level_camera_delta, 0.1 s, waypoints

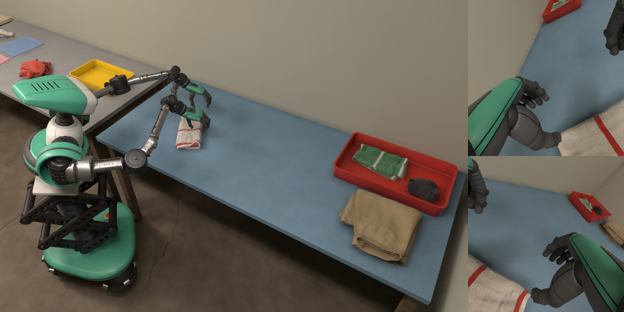R -209 1161 1468, 10 99 11, 99 -11 8, 58, tips 15 10 124, 21 83 125, 4 83 125, -13 84 122, -28 85 109. L -212 1165 1640, 10 99 -10, -99 10 3, 58, tips 15 -10 125, 21 -83 126, 4 -83 125, -12 -84 122, -28 -86 109. Base. Camera 1296, -2 68 73, 100 3 0

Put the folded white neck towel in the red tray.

R500500501500499499501i500500500m500501500r500500500l500500500 L501500500500500499501t500499500i500500500m500500501r500500500l500500500 B495511496
